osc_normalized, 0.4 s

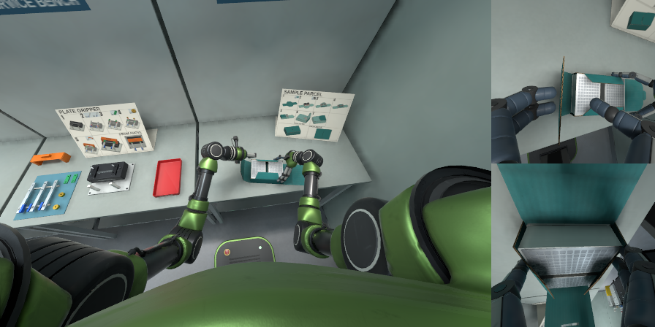R 514 -249 50, -3 50 -87, -100 2 5, 126, tips 0 -74 145, 12 72 146, -12 67 148. L 550 -55 166, 38 -30 -88, -20 -95 24, 44, tips 0 31 129, 12 -30 131, -12 -30 131. Base. Camera 99 -9 892, 49 -6 -87, -12 -99 0

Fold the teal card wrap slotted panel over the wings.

[0.000, 0.000, 0.000, 0.000, 0.000, 0.000, -0.76, 0.000, 0.000, 0.000, 0.000, 0.000, 0.000, 0.000, 0.000, 0.000, 0.046, 0.415, -0.109, 0.040, -0.004, 0.030, 0.29, 0.000, 0.000, 0.000, 0.000, 0.000, 0.000, 0.000, 0.000, 0.000, 0.000, 0.000, 0.000]
